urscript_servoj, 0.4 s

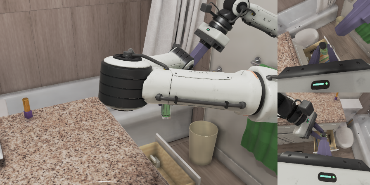R joints 81 2 -64 84 -103 77 1, 478 183 524, 15 59 -79, 97 -24 0, 0. L joints 115 70 -123 129 -118 48 48, 491 234 421, 58 -23 -78, -38 -93 0, 30. Torso joints 326. Camera -261 713 900, 80 -40 -45, -45 -89 0
servoj([1.4171, 0.0332, -1.1100, 1.4611, -1.8035, 1.3402, 0.0169]) # right
rq_move(255) # right
servoj([2.0094, 1.2265, -2.1493, 2.2540, -2.0513, 0.8359, 0.8314]) # left
rq_move(196) # left
set_torso([0.326])

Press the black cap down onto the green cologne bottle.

servoj([1.4181, 0.0312, -1.1104, 1.4596, -1.8033, 1.3412, 0.0171]) # right
rq_move(254) # right
servoj([2.0599, 1.2710, -2.1210, 2.2550, -1.9559, 0.8774, 0.7465]) # left
rq_move(216) # left
